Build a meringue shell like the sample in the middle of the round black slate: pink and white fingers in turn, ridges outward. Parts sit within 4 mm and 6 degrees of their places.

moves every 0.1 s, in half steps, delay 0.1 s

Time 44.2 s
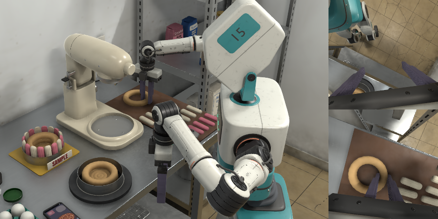C532 R487797735500600500589500454026e563724739 L507754539500600500495500400128e546705477

R500440500
R500446500
R500458500
R500478500
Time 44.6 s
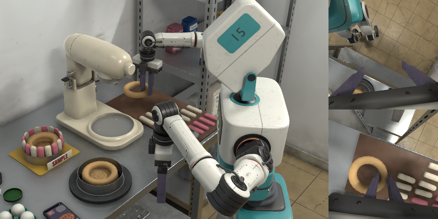C532 R487785734500600500589500454026e563722739 L507754539500600500495500400128e546705477

hold
hold
R500500500
R502500496
R511500474500496500500
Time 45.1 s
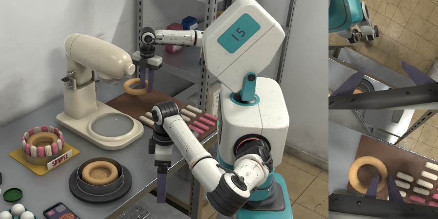C532 R487783734500600500589500454026e562722738 L507754539500600500495500400128e546705477

R520498451500490500500
R531498427500486500500
R539500409500482500500
R541500401500482500500e512498502
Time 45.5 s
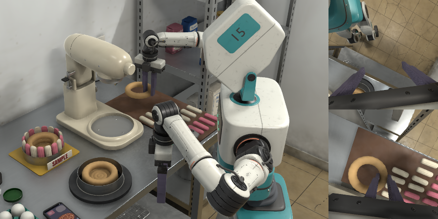C532 R493783722500600500592501461026e566723740 L507754539500600500495500400128e546705477

R541500401500482498500e504490500
R542498399498480498500e494490498
R542500399498480498500e486488496
R540500399498482500500e478480491
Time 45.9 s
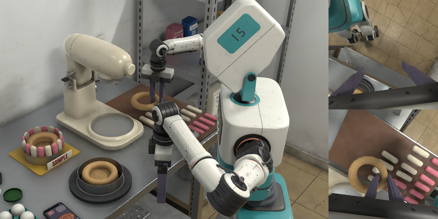C532 R502783700499600501597501476026e565721739 L507754539500600500495500400128e546705477

R538500397498482498500
R530498397498480498500
R520500395498480498500
R508500392498480500500
